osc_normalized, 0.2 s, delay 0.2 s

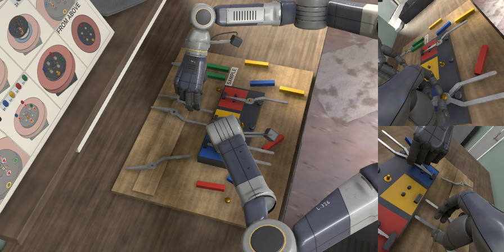R 596 -73 54, 0 0 -100, -1 100 0, 18, tips 15 30 124, 24 63 125, 7 63 125, -10 40 66, -21 39 59. L 464 47 41, 0 -1 -100, -26 96 -1, 2, tips 17 -34 106, 19 -57 108, 6 -45 65, -10 -42 58, -22 -41 52. Base. Camera 268 815 1094, 24 -59 -77, -95 -32 -5

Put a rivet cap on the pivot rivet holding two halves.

[-0.001, 0.002, 0.000, 0.000, 0.000, 0.000, 0.62, 0.000, 0.000, 0.000, 0.000, 0.000, 0.000, 0.000, 0.000, 0.000, 0.000, 0.000, 0.000, 0.000, 0.000, 0.000, 0.004, 0.000, -0.039, 0.000, 0.000, 0.000, 1.00, 0.000, 0.000, 0.000, 0.000, 0.000, 0.000, 0.000, 0.000, 0.000, -0.001, -0.001, -0.007, 0.000, 0.000, 0.000, 0.000, 0.000, 0.000]
